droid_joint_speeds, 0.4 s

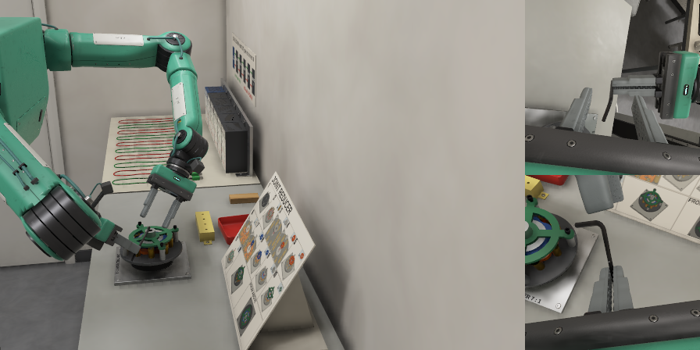R joints 63 43 -125 136 -15 -77 83, 383 -119 145, 70 27 -67, 54 -81 24, 4. L joints 88 18 -118 99 -47 38 -24, 436 -79 205, -41 -57 -72, -82 -12 56, 50. Torso joints 817. Base. Camera 609 -1414 843, 6 93 -37, 100 -6 1

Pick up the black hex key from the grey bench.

[0.02, 0.00, 0.00, 0.02, -0.03, -0.01, -0.14, 1.00, -0.01, -0.02, 0.00, -0.03, 0.05, 0.00, 0.09, 0.54, 0.000, 0.000, 0.000, 0.000]
